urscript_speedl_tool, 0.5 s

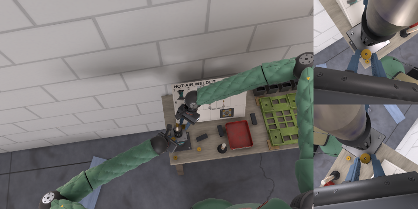R -13 1408 442, -26 91 -33, -79 0 62, 28. L -76 1408 362, 27 90 34, 78 0 -62, 28. Camera 1621, -11 92 37, 99 11 0

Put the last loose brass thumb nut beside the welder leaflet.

speedl(in_tool([0.000, -0.001, 0.001, 0.00, 0.00, 0.00]), a=5) # right
rq_move(227) # right
speedl(in_tool([-0.001, 0.001, 0.000, 0.00, 0.00, 0.00]), a=5) # left
rq_move(227) # left
